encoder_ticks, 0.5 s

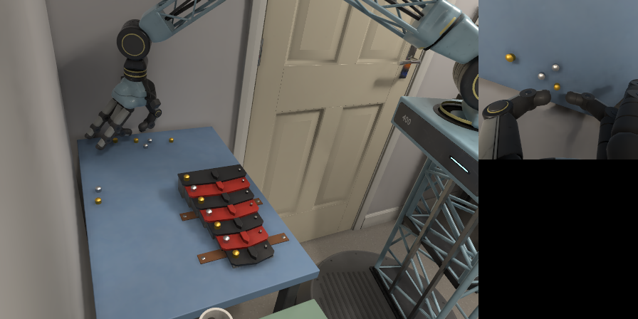R joints 29 63 22 69 -29 50 -39, 878 -265 37, 6 -6 -100, 78 62 0, 24, tips 0 -25 158, 30 124 157, 0 23 160, -30 124 157. Torso joints 524. Camera 743 665 555, -17 -83 -54, -99 13 11
2375,2759,2295,2830,1721,2614,1605,24,0,-25,158,30,124,157,0,23,160,-30,124,157,524

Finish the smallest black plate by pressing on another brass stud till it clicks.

2379,2779,2302,2816,1707,2617,1614,20,0,-23,157,30,124,157,0,19,159,-30,124,158,524
